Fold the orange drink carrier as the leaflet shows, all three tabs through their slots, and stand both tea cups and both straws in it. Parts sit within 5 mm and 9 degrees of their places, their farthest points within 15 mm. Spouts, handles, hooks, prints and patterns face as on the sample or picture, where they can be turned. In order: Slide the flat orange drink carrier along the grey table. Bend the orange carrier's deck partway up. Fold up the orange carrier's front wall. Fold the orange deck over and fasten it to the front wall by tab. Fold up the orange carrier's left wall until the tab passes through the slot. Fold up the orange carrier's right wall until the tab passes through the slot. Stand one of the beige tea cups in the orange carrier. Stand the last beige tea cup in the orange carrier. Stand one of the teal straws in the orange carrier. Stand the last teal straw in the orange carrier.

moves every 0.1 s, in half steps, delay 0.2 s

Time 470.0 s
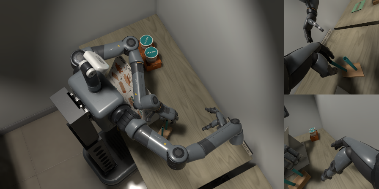C566 R576899388429569517523499597096t517487622i529604624m506607625r482607621e532840318 L525908387500600500401500515033t517478624i526429624m506428624r485428621e471853478

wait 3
Lt500497500i500502500m500502500r500503500
Lt500494500i500504500m500504500r501506500
Lm500504500
Lt500495500i500504500m500504500r501506500
Lt500496500i500504500m500504500r501506500
Li500504500m500504500r501506500
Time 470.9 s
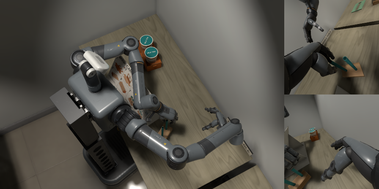C566 R576899388429569517523499597096t517487622i529604624m506607625r482607621e532840318 L525908387500600500401500515025t517473624i525432624m506432624r486433621e471853478

Lt500496500i500504500m500504500r501506500
Lt500496500i500504500m500505500r501506500
Lt500496500i500504500m500505500r501506500
Lt500496500i500504500m500505500r501506499
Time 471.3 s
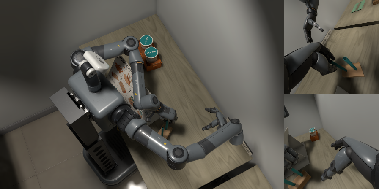C566 R576899388429569517523499597096t517487622i529604624m506607625r482607621e532840318 L525908387500600500401500515016t517469624i525436624m506436624r486440621e471853478

Lt500496500i500504500m500505500r500505499
Lm500505500
Lt500501500i500499500m500505500
Lm500505500
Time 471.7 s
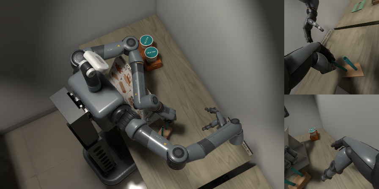C566 R576899388429569517523499597096t517487622i529604624m506607625r482607621e532840318 L525908387500600500401500515007t517465624i525440625m506443624r487447621e471853478

Lt501494499i500504499m500500499
Lt501490497i499507498m500499499
L500498500t501490497
L500488500
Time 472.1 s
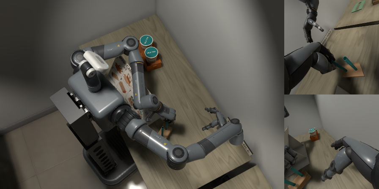C566 R576899388429569517523499597096t517487622i529604624m506607625r482607621e532840318 L525908387500600500401500515004t516465624i525440625m506448624r487449620e471853478

L500476500t502493498i499507498
L499468502m500501500
L499464502
L500456500
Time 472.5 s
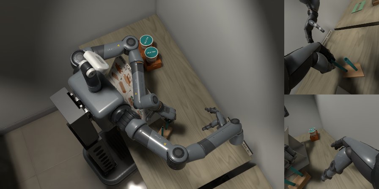C566 R576899388429569517523499597096t517487622i529604624m506607625r482607621e532840318 L525905387500600500401500515002t516462623i525441625m506446624r487449620e471852479

L500448500e503470500
L500456500
L500470500
L500484500
